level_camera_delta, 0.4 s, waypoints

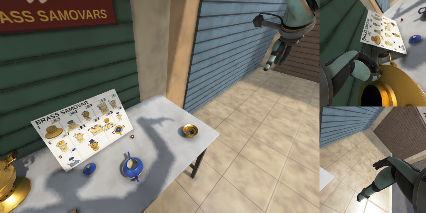R 389 159 431, 0 100 1, 81 -1 59, 81, tips 13 -10 103, 18 89 104, 3 90 105. L -628 444 238, 0 100 0, -23 0 -97, 18, tips 13 -25 104, 20 -56 105, 5 -55 105. Base. Camera 690, 1 63 78, 100 -1 0

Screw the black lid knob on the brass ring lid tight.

R500501501500500500500t500500500 L502500502500575499485t499485495i499508498m500508497 B500500500
